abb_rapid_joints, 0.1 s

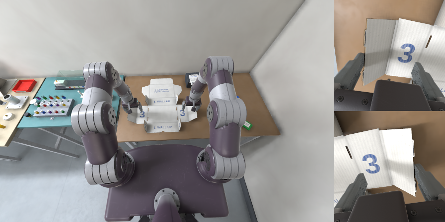R joints 1 53 15 94 6 19 -7, 465 -187 70, -1 4 -100, 0 -100 -4, 94. L joints 6 45 30 85 6 21 -11, 463 220 71, 0 -4 -100, 1 -100 4, 94. Torso joints 771. Base. Camera 9 -2 849, 49 -2 -87, -3 -100 0
T_ROB_R: MoveAbsJ [0.8,52.6,15.1,93.7,6.3,19.2,-7.0], vmax, fine, tool0;
T_ROB_R: g_MoveTo 94.0;
T_ROB_L: MoveAbsJ [5.7,45.1,29.5,84.5,6.5,21.3,-11.0], vmax, fine, tool0;
T_ROB_L: g_MoveTo 94.0;
Set_torso [770.8];
Set_base [0.0,0.0,0.0];

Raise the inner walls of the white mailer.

T_ROB_R: MoveAbsJ [3.6,53.2,15.6,92.8,9.0,19.3,-12.6], vmax, fine, tool0;
T_ROB_L: MoveAbsJ [8.4,46.0,29.7,83.4,8.4,21.7,-15.5], vmax, fine, tool0;
Set_base [0.0,-0.1,0.0];
